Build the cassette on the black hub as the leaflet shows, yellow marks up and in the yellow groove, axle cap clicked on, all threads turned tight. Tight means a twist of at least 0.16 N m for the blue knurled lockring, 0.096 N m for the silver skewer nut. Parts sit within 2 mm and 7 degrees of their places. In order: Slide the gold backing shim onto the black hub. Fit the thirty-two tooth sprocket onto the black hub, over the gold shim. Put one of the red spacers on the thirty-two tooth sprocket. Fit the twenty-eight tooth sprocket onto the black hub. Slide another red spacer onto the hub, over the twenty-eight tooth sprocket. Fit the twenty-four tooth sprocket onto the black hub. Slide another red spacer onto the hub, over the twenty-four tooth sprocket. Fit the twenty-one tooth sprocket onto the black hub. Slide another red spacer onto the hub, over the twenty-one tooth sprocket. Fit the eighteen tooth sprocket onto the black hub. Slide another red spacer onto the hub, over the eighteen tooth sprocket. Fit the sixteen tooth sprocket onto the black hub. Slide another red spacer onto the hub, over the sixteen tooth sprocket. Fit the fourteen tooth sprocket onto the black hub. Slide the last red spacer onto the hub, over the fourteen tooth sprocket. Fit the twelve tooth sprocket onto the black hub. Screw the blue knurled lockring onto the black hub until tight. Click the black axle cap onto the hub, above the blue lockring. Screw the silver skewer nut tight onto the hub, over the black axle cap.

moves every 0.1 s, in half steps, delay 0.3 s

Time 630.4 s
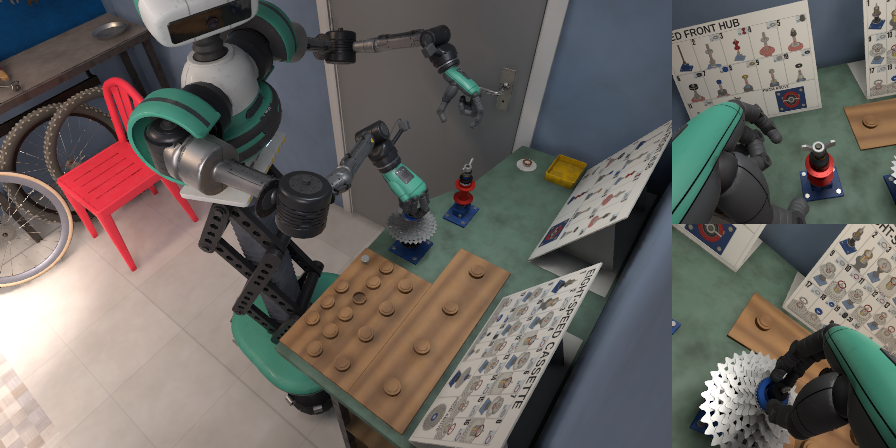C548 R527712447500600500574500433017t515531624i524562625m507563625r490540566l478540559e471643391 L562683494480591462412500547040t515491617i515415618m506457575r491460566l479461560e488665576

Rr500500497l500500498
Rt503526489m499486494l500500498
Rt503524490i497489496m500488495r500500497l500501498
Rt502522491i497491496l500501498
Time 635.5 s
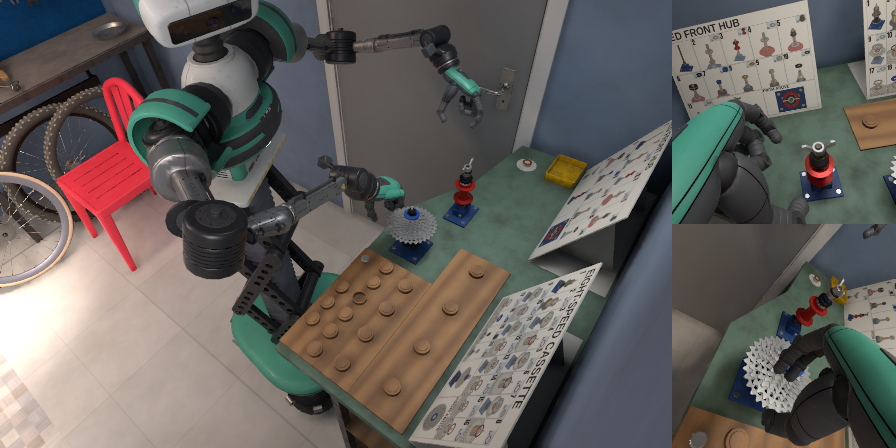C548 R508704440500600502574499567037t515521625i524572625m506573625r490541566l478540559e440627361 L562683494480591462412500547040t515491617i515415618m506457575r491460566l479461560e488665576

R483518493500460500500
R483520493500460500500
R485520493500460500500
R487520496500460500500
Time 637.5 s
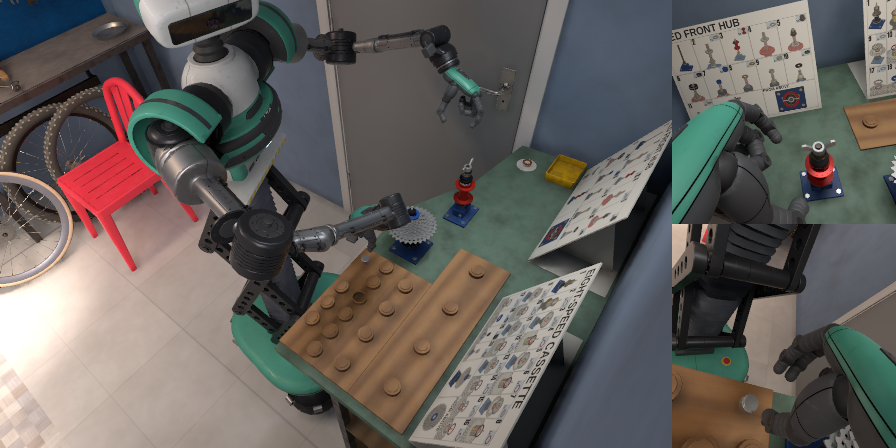C548 R495726436498600503444497583037t515521625i524572625m506573625r490541566l478540559e454645371 L562683494480591462412500547040t515491617i515415618m506457575r491460566l479461560e488666576

R498528500500462500500e527508533
R500520500500472500500
R502508500498486500500
hold
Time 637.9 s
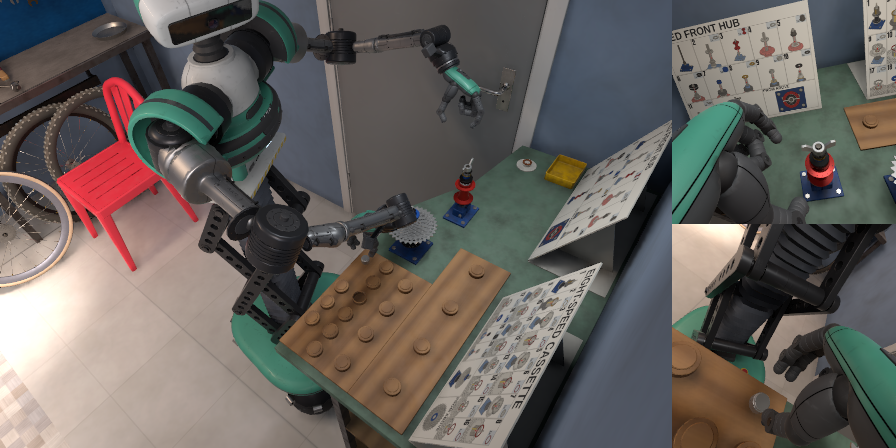C548 R494733435498600502421497561037t515521625i524572625m506573625r490541566l478540559e460649377 L562683494480591462412500547040t515491617i515415618m506457575r491460566l479461560e488665576

hold
hold
R500504498500494500500
R500508500500488500500
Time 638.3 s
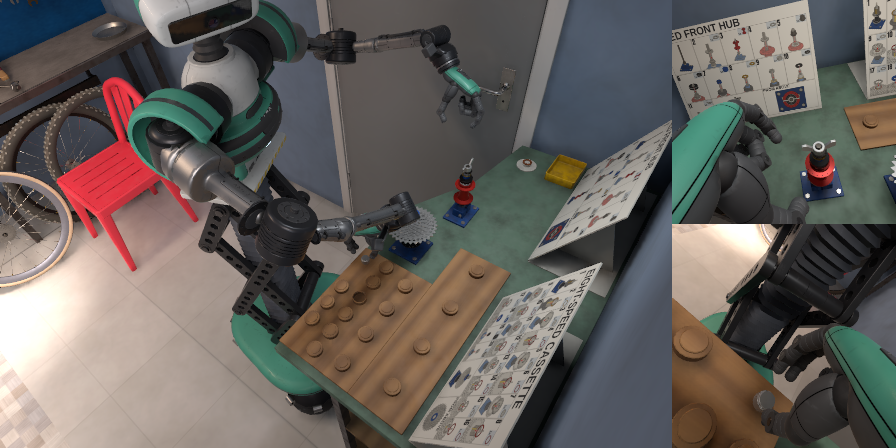C548 R494736436497600501414497550037t515521625i524572625m506573625r490541566l478540559e463649381 L562683494480591462412500547040t515491617i515415618m506457575r491460566l479461560e488665576

hold
hold
hold
hold
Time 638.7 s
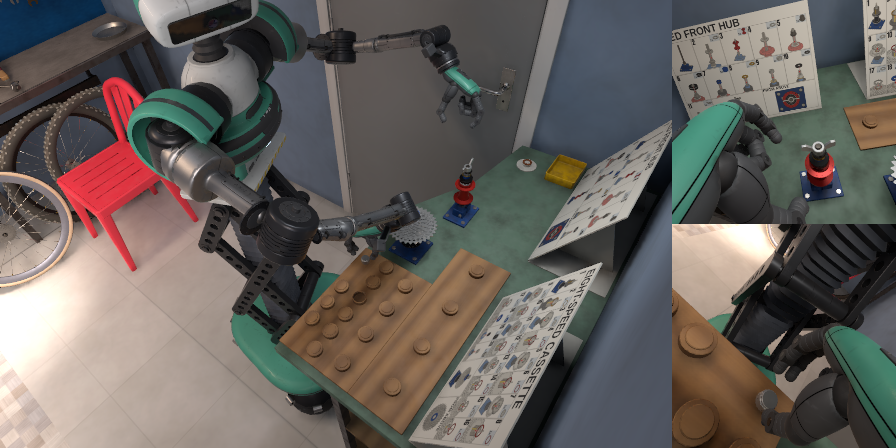C548 R494736435497600501412497547037t515521625i524572625m506573625r490541566l478540559e463650382 L562683494480591462412500547040t515491617i515415618m506457575r491460566l479461560e488665576

R502514498
R505526497
R505528497
R504522499
R502518500
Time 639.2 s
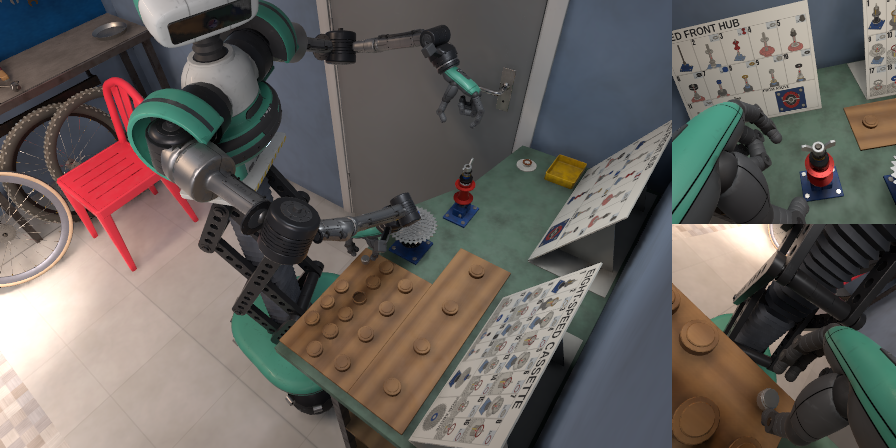C548 R495739435497600501411497546037t515521625i524572625m506573625r490541566l478540559e464650383 L562683494480591462412500547040t515491617i515415618m506457575r491460566l479461560e488665576

R500514500500500498500
hold
hold
hold
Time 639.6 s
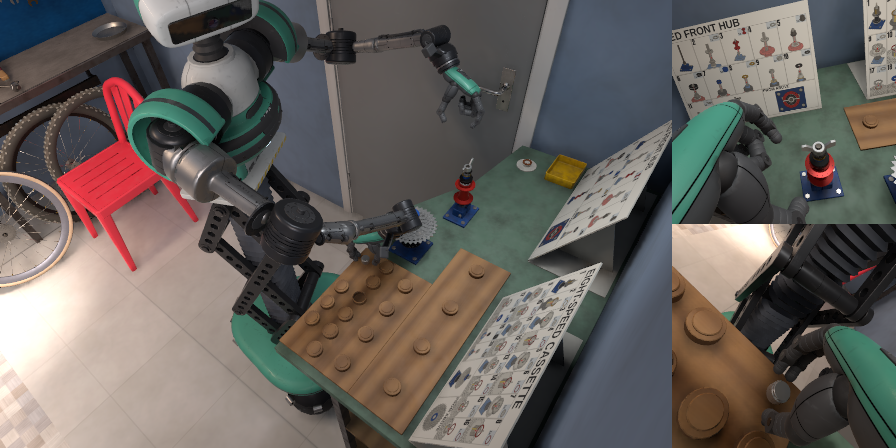C548 R495743435497600501411497546037t515521625i524572625m506573625r490541566l478540559e464653385 L562683494480591462412500547040t515491617i515415618m506457575r491460566l479461560e488665576

R500500498t500507500i500495500m500494500
R501500496t500512500i500489500m500489500
Rt500505499i500498500m500498500
Rt500509498i500496499m500496499r500500498l501500499
Rt500503500i500496500m500496500r500499500l500499500
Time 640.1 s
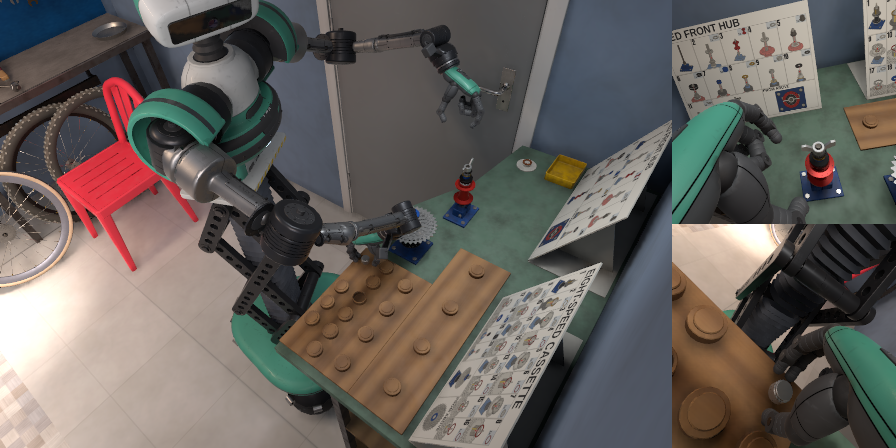C548 R495744435498600501411498546037t515521625i524572625m506573625r490541566l478540559e464654385 L562683494480591462412500547040t515491617i515415618m506457575r491460566l479461560e488665576

Rt500502500i500497500m500497500
Rt500506498i499497499m500496498r500500499l500500499
Rt501513495i499496498m500494497r500500497l501501497
R500498500t501512496
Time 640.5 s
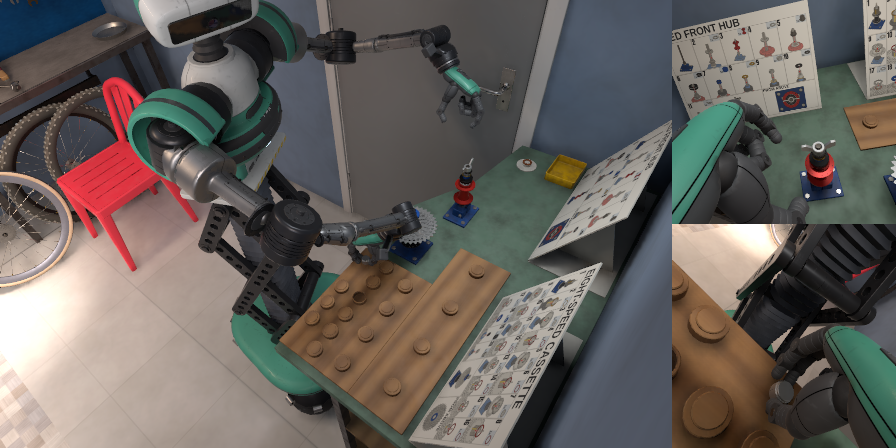C548 R495744434498600501411498546020t515531624i524566625m506566625r490541565l479540559e464654385 L562683494480591462412500547040t515491617i515415618m506457575r491460566l479461560e488665576

R498492500i500496499m499492498r500500497l501501497
R498482500t500508498m499493498r500500497
R500468500500498500500t499506499i500498500m500494498l500500498
R500454500r500500497l500500498e502472488
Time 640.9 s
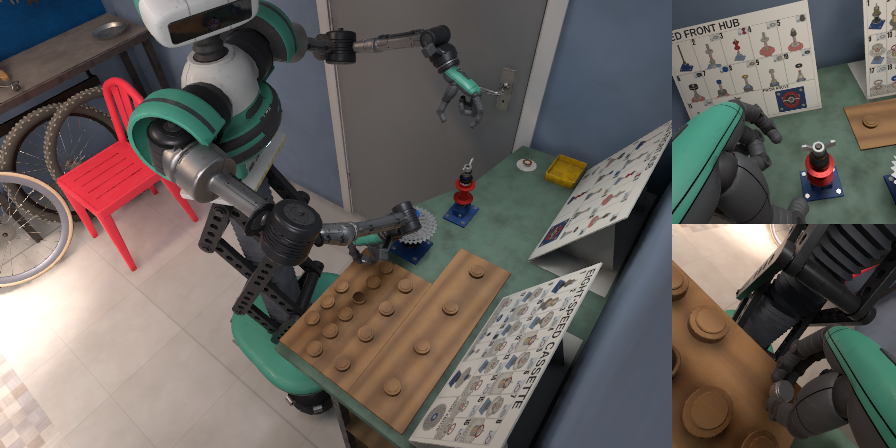C548 R495744435498600501411498546015t516533623i523562624m507565625r490540563l479540557e464654385 L562683494480591462412500547040t515491617i515415618m506457575r491460566l479461560e488665576

R502432500500498500500l500500498e501460484
R504414501500496500500r500501497l500501498e499454482
R512402504e502454488
R517402507500496502500t500509497m499494497l500501498e507456497
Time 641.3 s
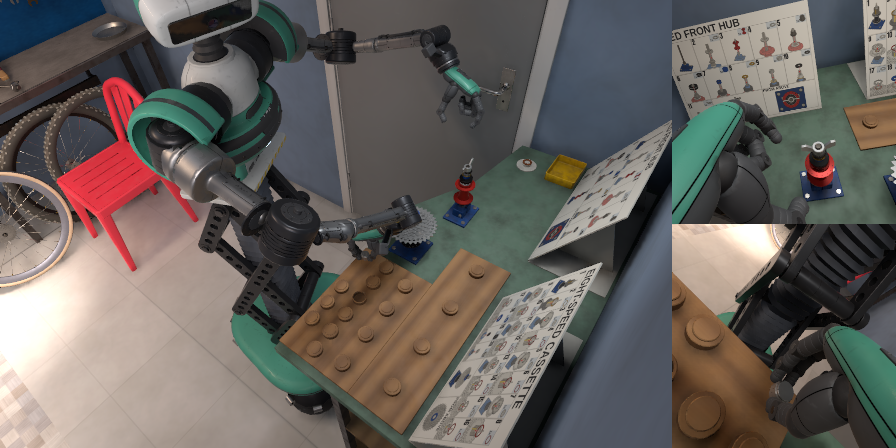C548 R495738435498600501411498545015t516532624i523561625m506565625r490540560l479540554e463651383 L562683494480591462412500547040t515491617i515415618m506457575r491460566l479461560e488665576

R529400511500494502500t500511496i499497499m499493497r499501499e511458506
R538406515l500501499e521462520
R553418521500496500500t500511496i499496499m500491497r499502499
R569432526500494500500
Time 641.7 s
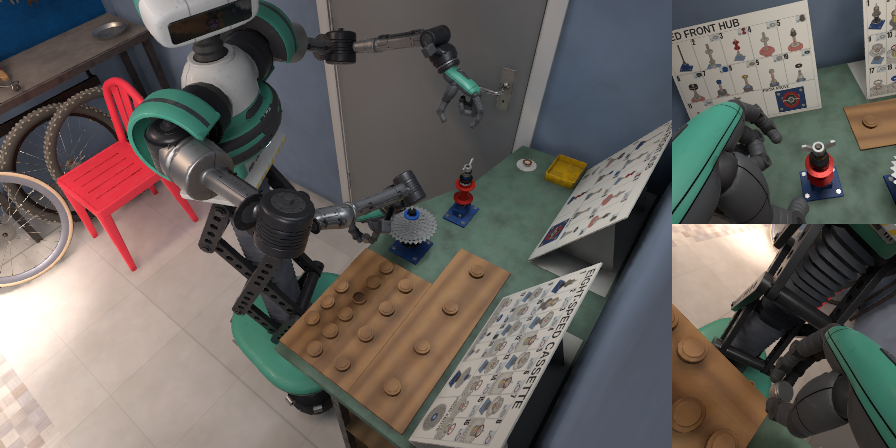C548 R497719435498600501410498543015t516533624i523561625m506565625r491541557l479541552e463641380 L562683494480591462412500547040t515491617i515415618m506457575r491460566l479461560e488665576

R582458530t499510497i500497499m500492497
R590478533500496500500t499511497i500496499m500492497
R580496532500494500500
R566508527
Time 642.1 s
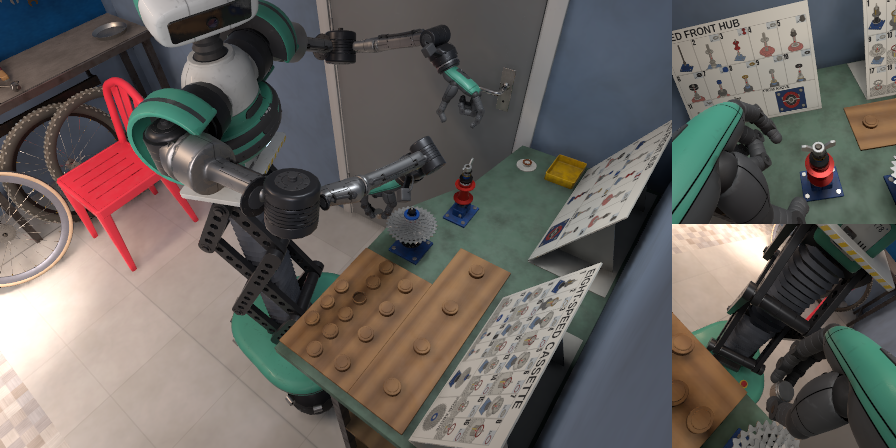C548 R508701439498600501408497539014t516533623i523561625m506564625r490542556l478542551e469635386 L562683494480591462412500547040t515491617i515415618m506457575r491460566l479461560e488665576

R542522515498496498500i499497499
R519528507
R506522501e504504515
Rt500508498i500499500m500494498
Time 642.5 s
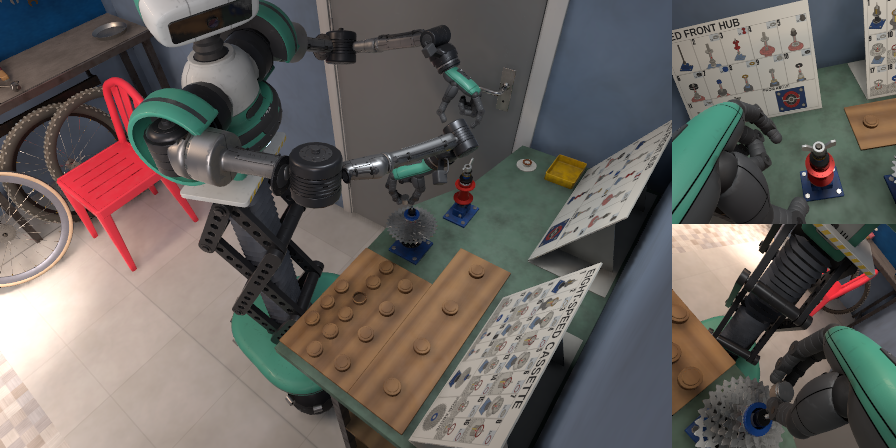C548 R524699445497600502407496536014t515533624i524560625m506564625r490543556l478542551e478637405 L562683494480591462412500547040t515491617i515415618m506457575r491460566l479461560e488665576

hold
hold
R500502500
R500506500498500500500
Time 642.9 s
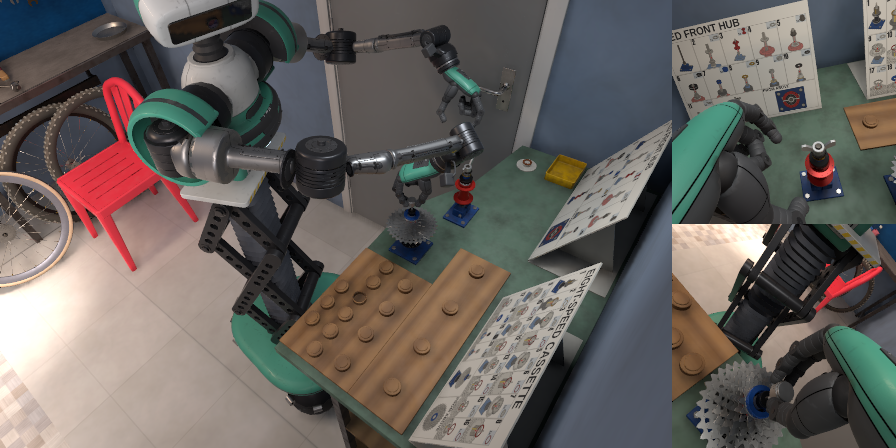C548 R527703446498600501406497535015t515533624i523560625m506564625r490543556l478542551e479638410 L562683494480591462412500547040t515491617i515415618m506457575r491460566l479461560e488665576

R500510500
R500512500
R500512500
R500512500
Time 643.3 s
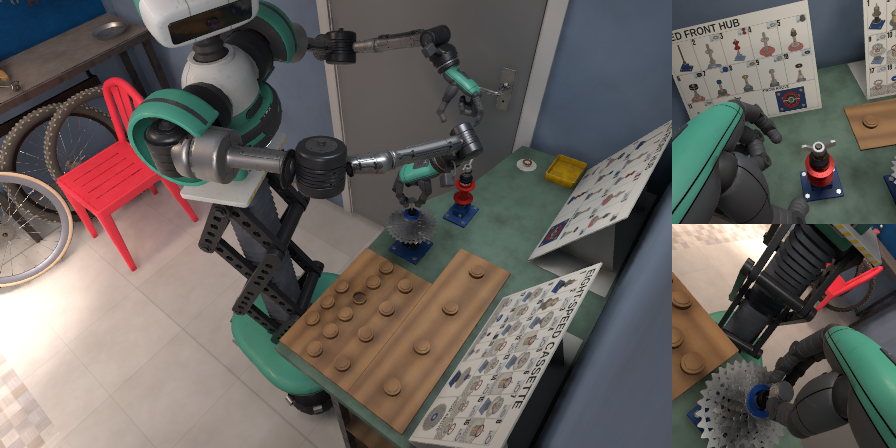C548 R527704446498600501406498535015t515533624i523560625m506565625r490543556l478542551e479639410 L562683494480591462412500547040t515491617i515415618m506457575r491460566l479461560e488665576

R500510500
R500508500
hold
hold
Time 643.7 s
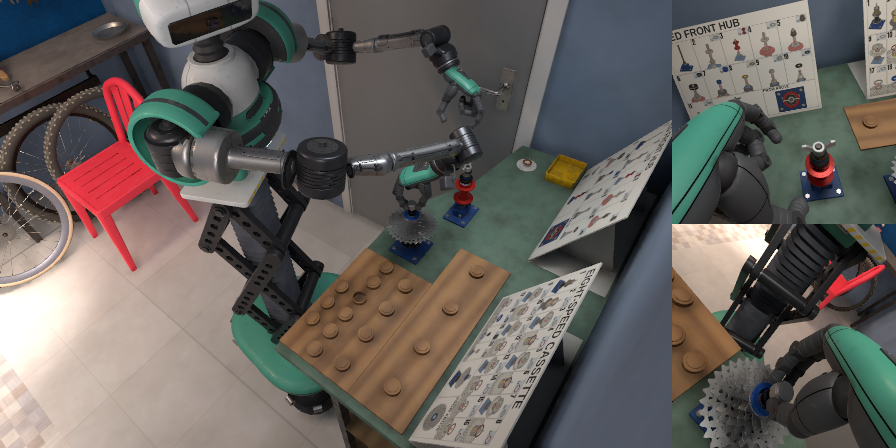C548 R527706446498600501406498535015t515533624i523560625m506565625r490543556l478542551e479640411 L562683494480591462412500547040t515491617i515415618m506457575r491460566l479461560e488665576

R500502500500512500500t500511497i499497499m500492497
R498502500502526500500
R498500500502544500500
R498500500500562500500t500512496e479496434
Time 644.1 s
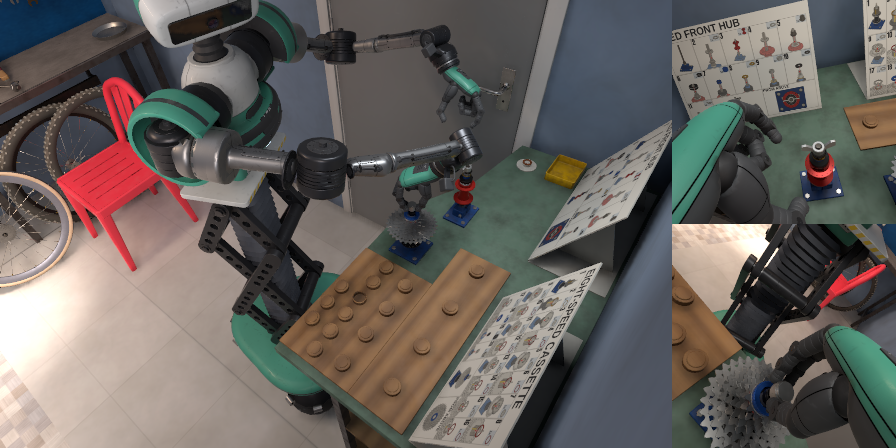C548 R527707446498600501406498535015t515532624i523560625m506565625r490543556l478542551e479641412 L562683494480591462412500547040t515491617i515415618m506457575r491460566l479461560e488665576

R498502500500586500500
R498500502502602498500e449490390
R498500502502612498500m499491497
R500500502502614498500e436478400
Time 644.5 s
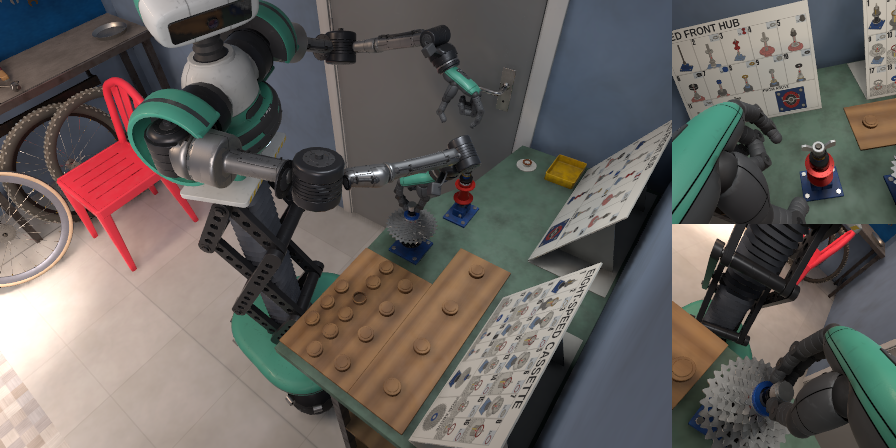C548 R527707446498600501421498561015t515533624i523560625m507564625r490543556l478542551e477641403 L562683494480591462412500547040t515491617i515415618m506457575r491460566l479461560e488665576

R502500500502612498500
R502500500502608498500e449450439
R502500500502588498500
R504500501502566498500e488436488
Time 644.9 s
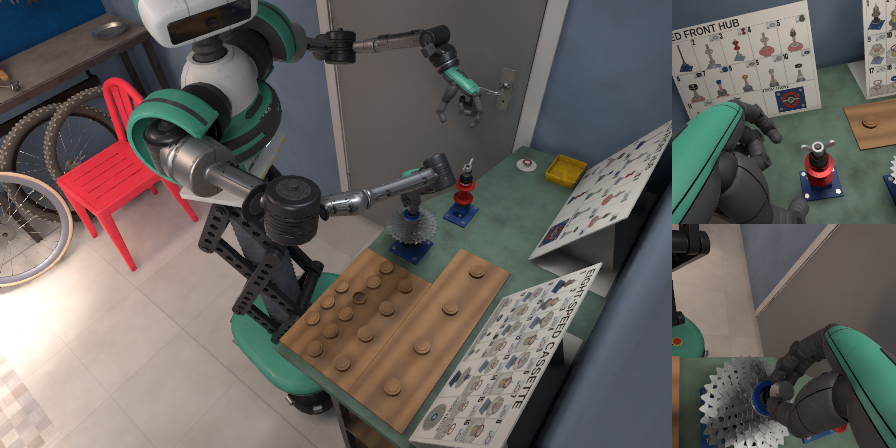C548 R526707447499600502484498599014t516533624i523560625m506565625r490543556l478542551e466638382 L562683494480591462412500547040t515491617i515415618m506457575r491460566l479461560e488665576

R504500499500554498500
R504500499498552498500
R505500497498548500500
R503500494500542500500e514418547
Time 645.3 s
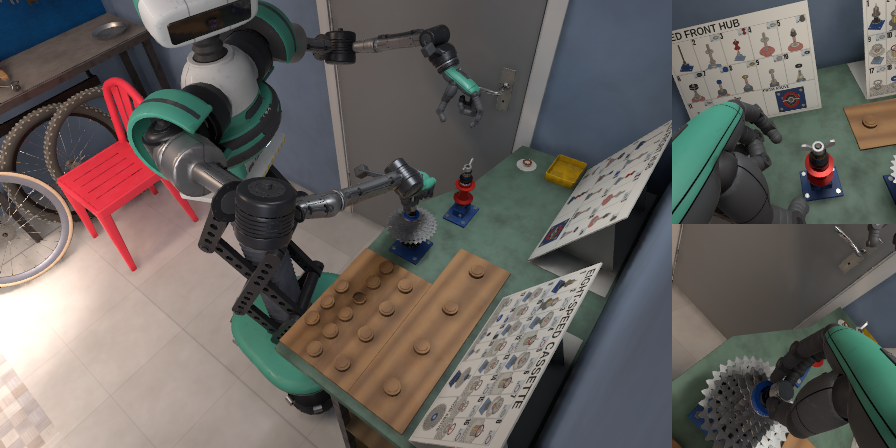C548 R526707447501600502545497589014t516533624i523561625m506564625r490543556l478542551e459627374 L562683494480591462412501547040t515491617i515415618m506457575r491460566l479461560e488665576

R501500496500536500500
R501500496500534500500
R503500496500534500500e489548468
R503500496498536500500t498507498i500498499m500494498e491554470
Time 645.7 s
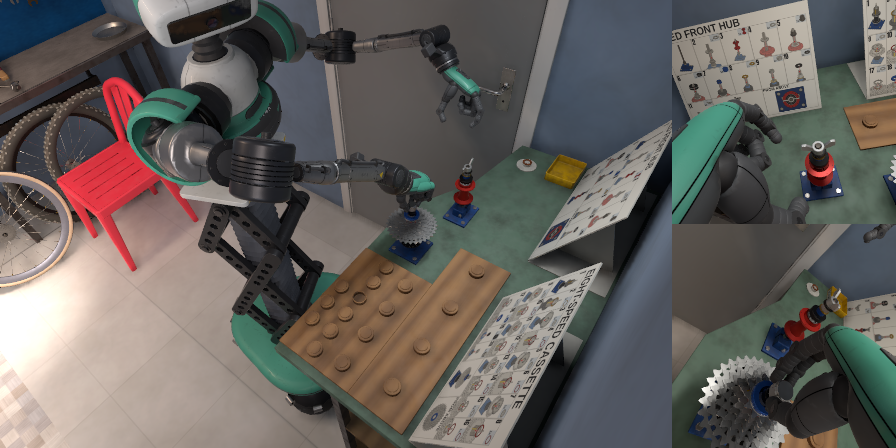C548 R526707448502600502573497569014t516533624i523561625m506564625r490543556l478542551e461610381 L562683495480591462412500547040t515491617i515415618m506457575r491460566l479461560e488665576

R503500496498540500500t498508498m500493498
R503500496498566500500t498510497i500496499m500492497
R505502497500594500500t498511497m500491497e525540518
R507502497500612500500
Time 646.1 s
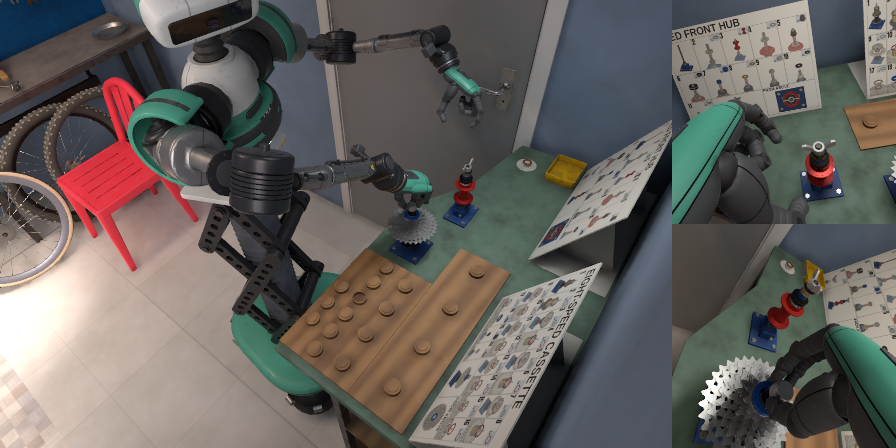C548 R527707448502600502585497552014t516533624i523561625m506564625r490543556l478542551e460616377 L562683494480591462412500547040t515491617i515415618m506457575r491460566l479461560e488666576

R505500497498614500500i499496499e557526570
R505502497498614500500t498513496i499497499
R505502495498614500500e553530586
R503502494498614500500t498512496i499498499m500494497
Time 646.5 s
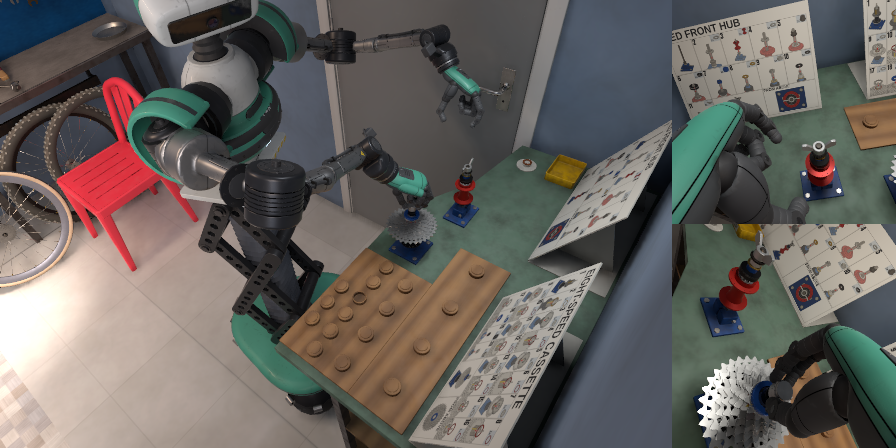C548 R527707448502600501600498503015t516533624i524560625m507564625r490543556l478542551e464625380 L562683495480591462412500547040t515491617i515415618m506457575r491460566l479461560e488665576

R501502494498614500500e538530588
R501502494500612500500
R501502494500610502500e520534572
R499502494500600502500
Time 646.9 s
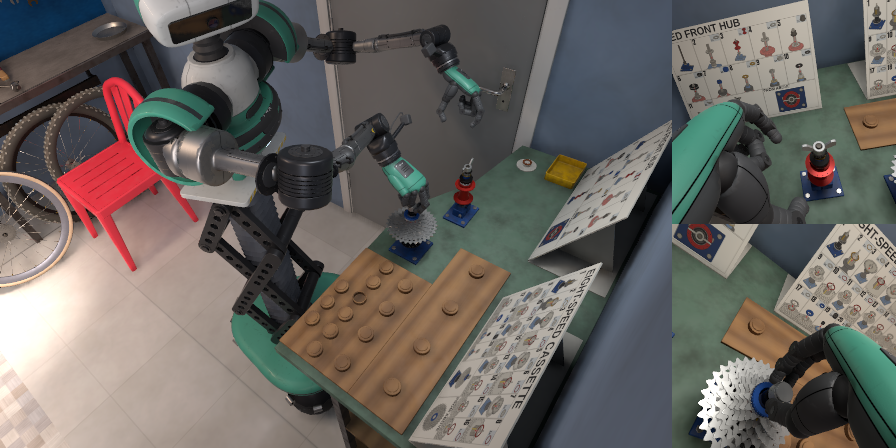C548 R528707448502600499563498423015t515531624i523559624m507563625r490543556l478542551e475631396 L562683495481591462412501547040t515491617i515415618m506457575r491460566l479461560e488665576

R499502494500582502500t500514496i500499500m499494498e508520548
R497502495500550500500
hold
hold
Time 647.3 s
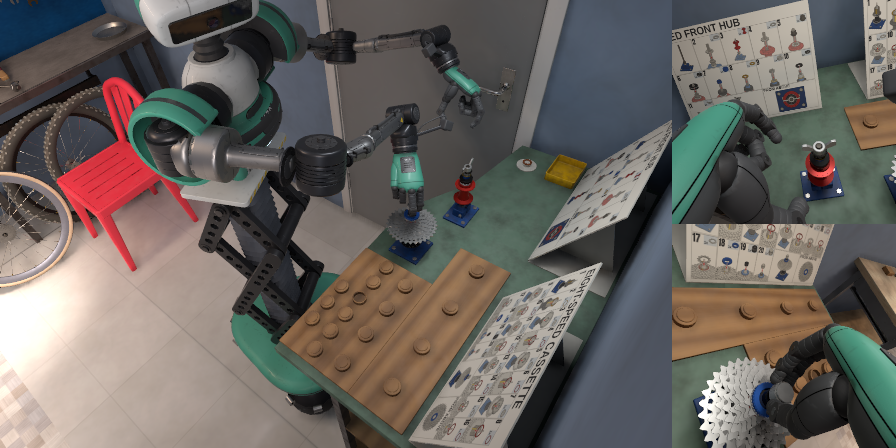C548 R528708447500600497492497400015t514531624i523559624m507563625r490543556l478542551e479638411 L562683495480591462412500547040t515491617i515415618m506457575r491460566l479461560e488665576

hold
R498502498502496502500t500507498m500497499
R498502498502492502500t499500500i500501500m500501500
R498502498500480500500t500499500
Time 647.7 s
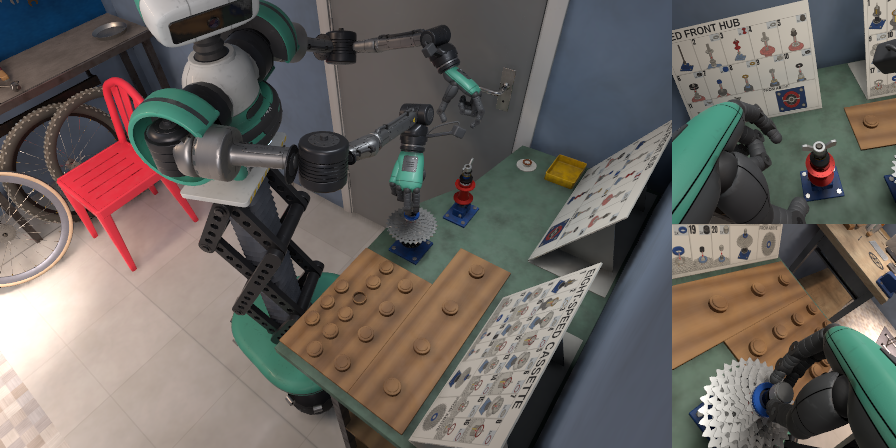C548 R528708447500600497470497405015t514531624i523559624m506563625r490543556l478542551e480639415 L562683495480591462412500547040t515491617i515415618m506457575r491460566l479461560e488665576

R498502500500462500500t500499500i500502500m500502500
R498500500500432500500t500499500i500503500m500503500e494470463
R498500502500406502500t499498500i500503500m500503500
R498498502500394502500t499495499i500507500m500504500r500500503l500498503
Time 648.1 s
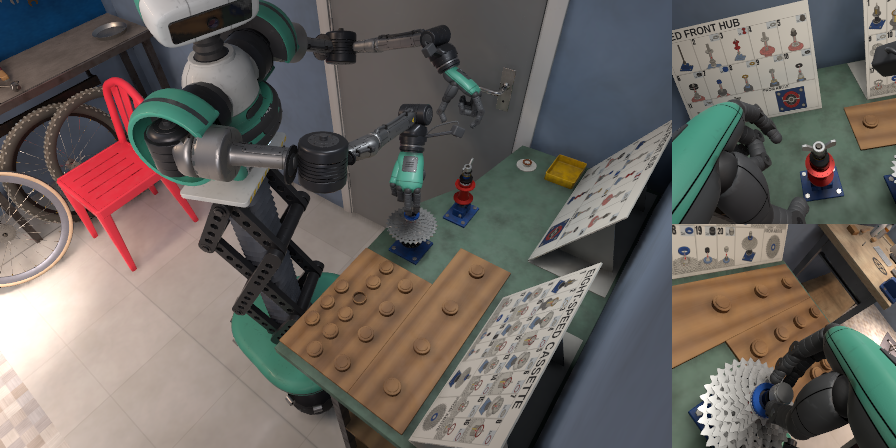C548 R528708447499600497476497403018t515529624i523560624m506564625r490543556l478542551e480639414 L562683494480591462412500547040t515491617i515415618m506457575r491460566l479461560e488665576

R496498501500392502500t499495499r500499504l500499503e477456431
R496498501502392500500t500497500i500505501r500498507l501498506
R496498501502394500500i500503501l500499504e464460425
R496500499500394500500r500501503l500500503
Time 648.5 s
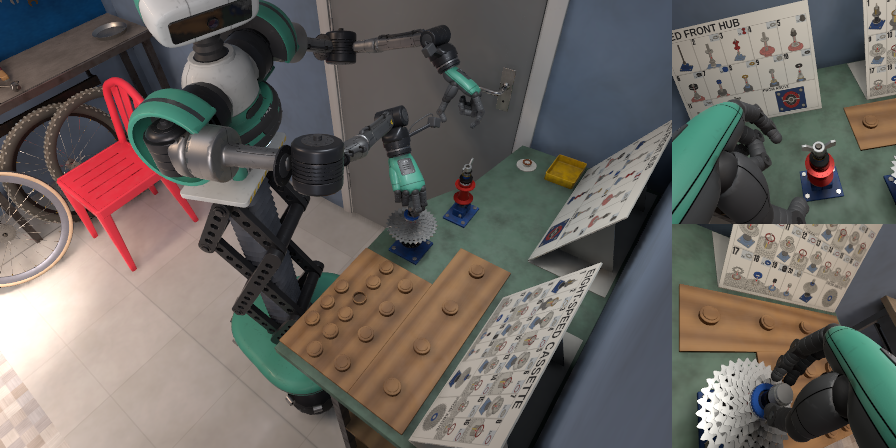C548 R528708447501600497534497406025t515526624i523564624m506568625r490542557l478542551e478632404 L562683494480591462412500547040t515491617i515415618m506457575r491460566l479461560e488665576

R496498499500392500500t501501500r500500502l500500502e450472425
R496498499502392500500r500500502
R498498500502394500500e451472443
R498500498502398502500l501500501
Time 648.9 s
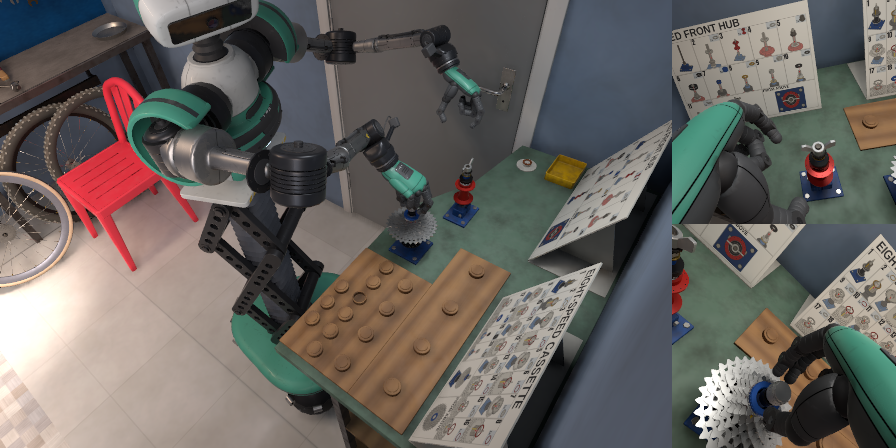C548 R527708447502600498585497447031t514523624i523569625m506569625r490541563l478540557e471624389 L562683494480591462412500547040t515491617i515415618m506457575r491460566l479461560e488665576

R498498498502404502500r500499501e482444497
R501496496502424500500
R505494497502450498500l500499501e505446529
R504496499502466498500e507470521
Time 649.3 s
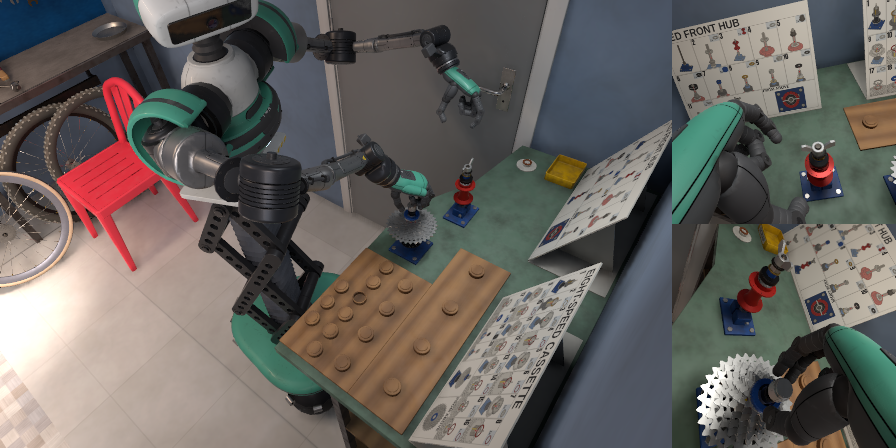C548 R526708447502600500596498529031t515524624i523569625m506569625r490541565l478540558e461618378 L562683494480591462412500547040t515491617i515415618m506457575r491460566l479461560e488665576

R504498499502470498500e500506498
R504498499500470500500
R500500500500470500500
R500498500500468500500e485584459
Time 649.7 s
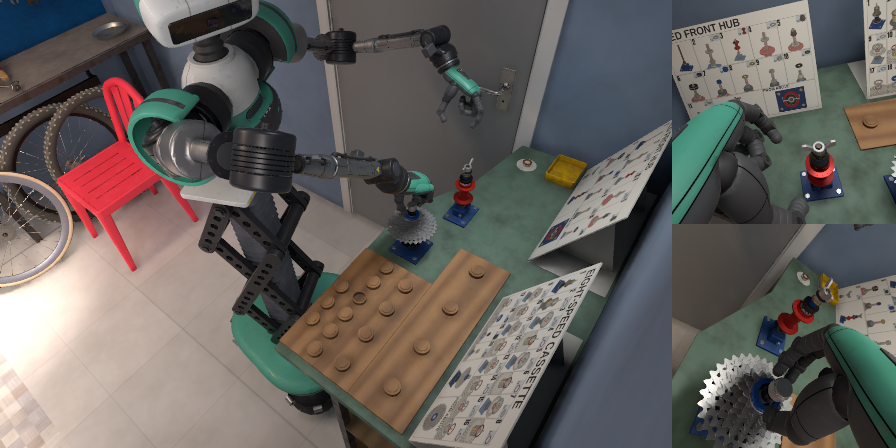C548 R526707447502600501577498564031t515524624i523569625m506570625r490540566l479539559e462608382 L562683494480591462412500547040t515491617i515415618m506457575r491460566l479461560e488665576

R500500500500452500500e484606465
R500500498500432500500e491618482
R498502498500418500500
R501500496500406500500
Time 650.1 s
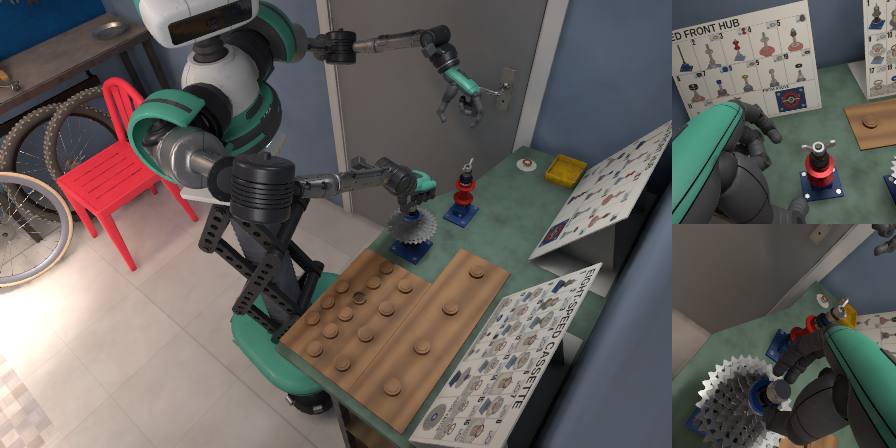C548 R527707447502600502559498581031t515524624i523569625m506570625r490540566l478539560e459620376 L562683494480591462412500547040t515491617i515415618m506457575r491460566l479461560e488665576

R502500498500396500500
R502500500500392500500
R502500502498392500500
R502500502498392502500e562498612
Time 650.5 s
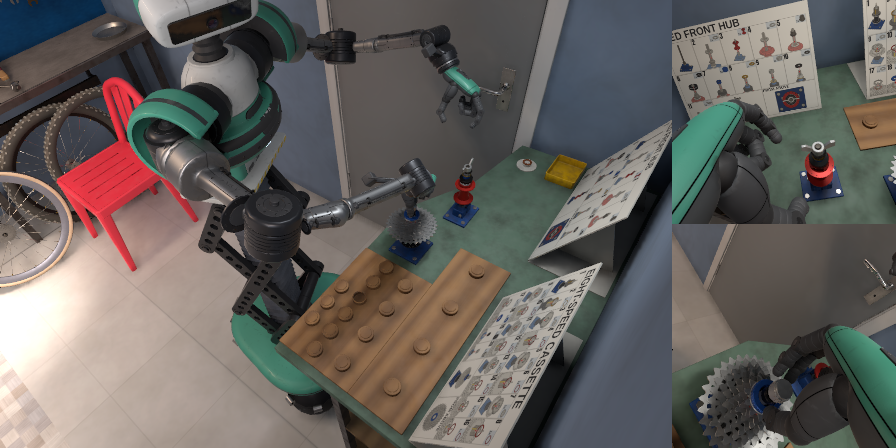C548 R526707446500600502508498600031t515524624i523569625m506570625r490540566l478539560e461639377 L562683494480591462412500547040t515491617i515415618m506457575r491460566l479461560e488665576

R502500500498396502500
R504496501496406499500e541486606
R502498500496426499500
R502496498496458499500
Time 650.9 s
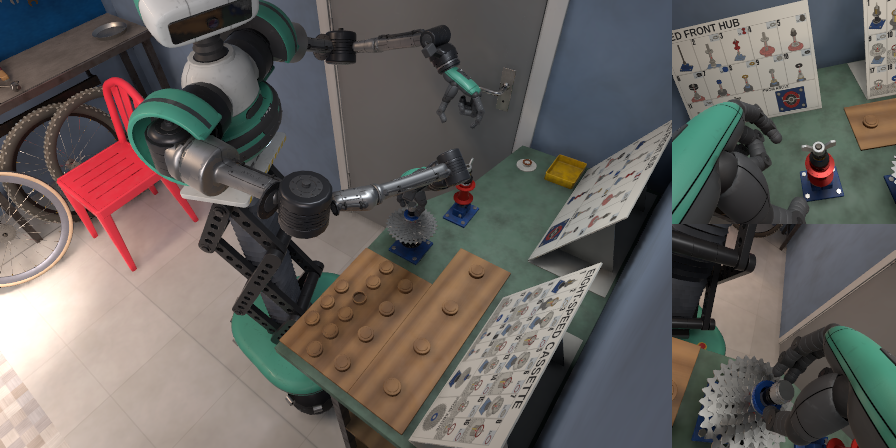C548 R527707446499600503445497583031t515524624i523569625m506570625r490540566l478539560e473644395 L562683494480591462412500547040t515491617i515415618m506457575r491460566l479461560e488665576

hold
hold
hold
hold
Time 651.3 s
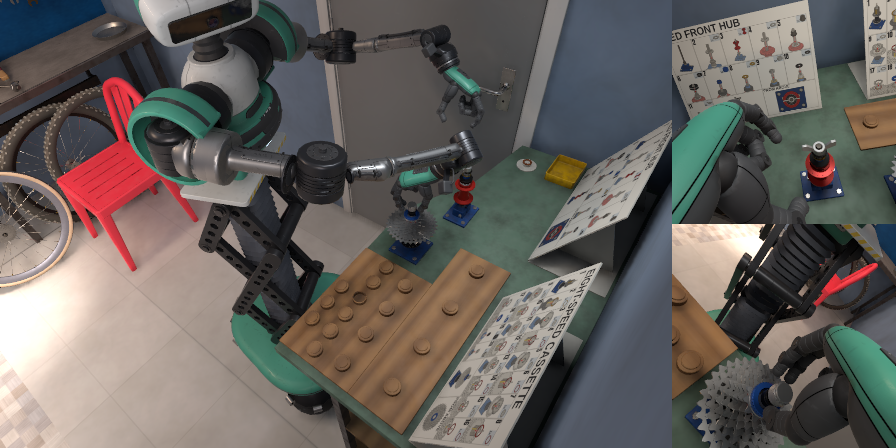C548 R527707447497600503407496536031t515524624i523569625m506570625r490540566l478539560e479642411 L562683495480591462412500547040t515491617i515415618m506457575r491460566l479461560e488665576

R502500500498502498500i500499500m500499500
R500500500498506498500t500506500i500495500m500495500
R500500500500512500500t500510500
R498498500500520500500t500504500i500495500m500495500
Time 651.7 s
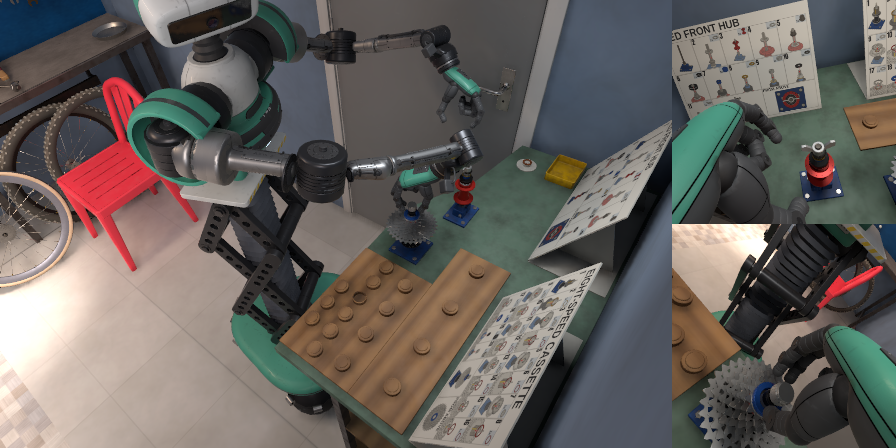C548 R527707446497600502407497536031t515524624i523569625m506570625r490540566l478539560e479642412 L562683494480591462412500547040t515491617i515415618m506457575r491460566l479461560e488665576

R498500500500540500500t500504500i500495500m500495500e489496458
R498500500500562500500t500502499i500499499m500499499
R498500500500586500500t501509497i500497498m500497498r500501498l501501498
R498498500502604498500t502515495i499495498m499494497r500500497e448496388
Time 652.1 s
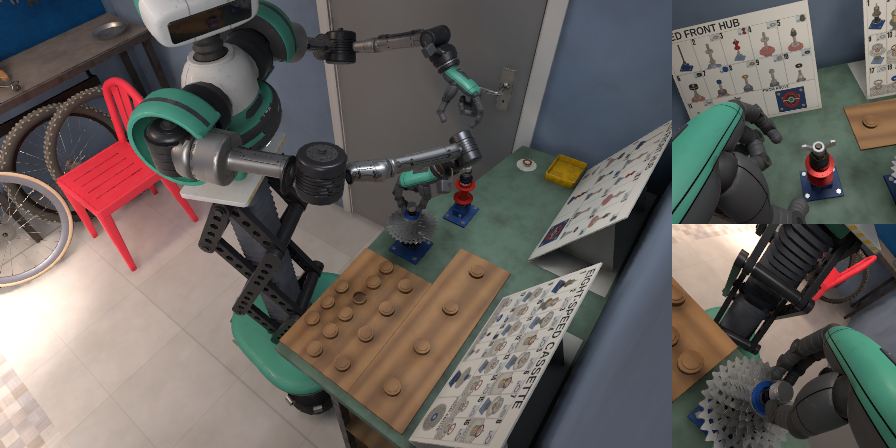C548 R527707446498600501410497543020t515530624i523565625m506565625r490540566l478539560e478642409 L562683494480591462412500547040t515491617i515415618m506457575r491460566l479461560e488665576

R498498500502612498500t502515495i499494498m499492497l501500497
R498496500502614498500r500500497l501500497e436482400
R498496502502614498500m500491497r500500497
R500496502503610496500t501512496r500500497l500500498e450446437
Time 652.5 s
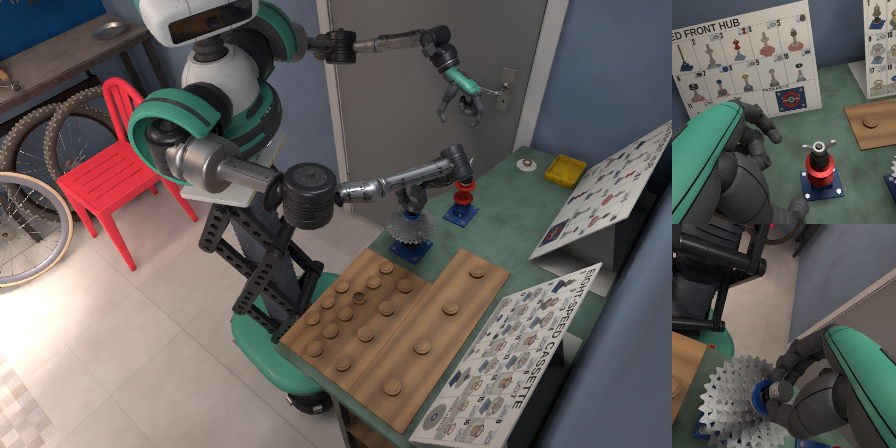C548 R527708446498600501439498579017t515532624i524562624m507565625r490540565l479539559e472642392 L562683494480590462412500547040t515491617i515415618m506457575r491460566l479461560e488665576

R500496500503590496500r500500497l500500498
R500496500502568498500m500492497l500500498
R502496500502558498500r500501497l500501498e498436502 Le500500500
R502496498500554498500t500511497i499495499l500501498
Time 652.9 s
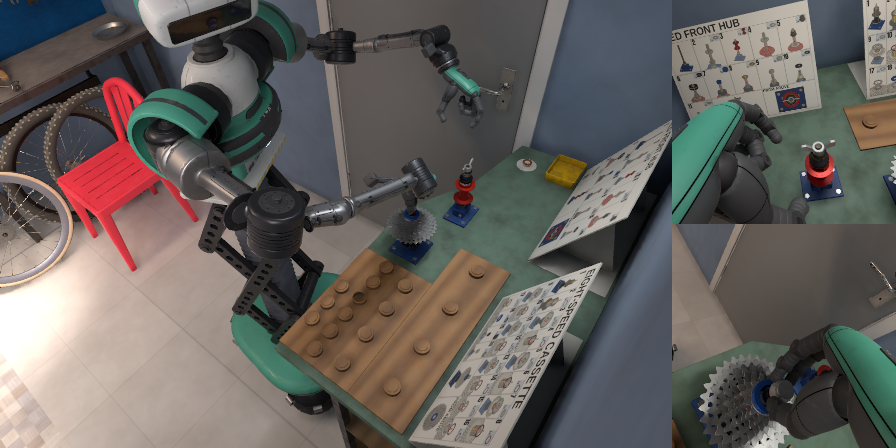C548 R526708447500600501523499597015t516533623i523562624m506565625r490540561l479540555e460636375 L562683494480591462412500547040t515491617i515415618m506457575r491460566l479461560e488665576

R500496498500552500500t499508498i499496500m500494498r500501498l500501498e507440517
R500498500500550502500t499510497i499495499m499493497r500501499e501484504
R500498500500548500500t499512496i499494498m499492497r500501499l500501499e495524491
R500498498500550498500t500508498i500497499m500494498r500501499
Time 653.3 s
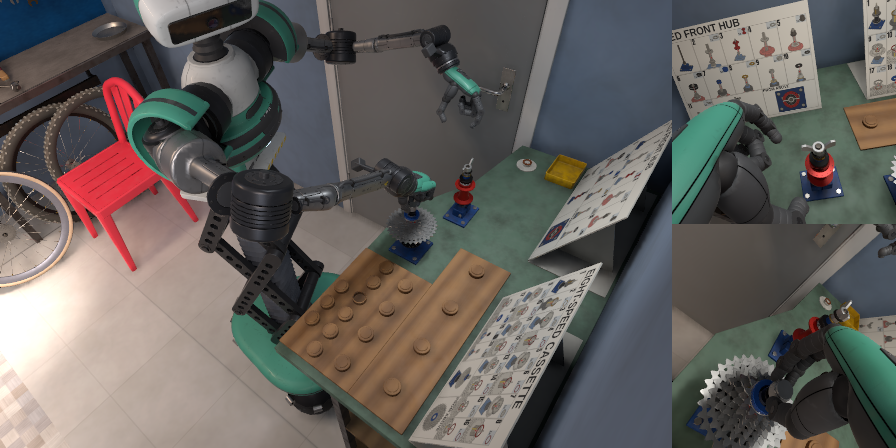C548 R527708447502600502563497578015t516533623i524562624m507565625r490540558l478540553e459622374 L562683494480591462412500547040t515491617i515415618m506457575r491460566l479461560e488665576

R502498498500558500500r500501499
R502498500500580500500i499496499r499501499
R504500501500600498500m499493497r499501499e533536532
R504500501500612498500
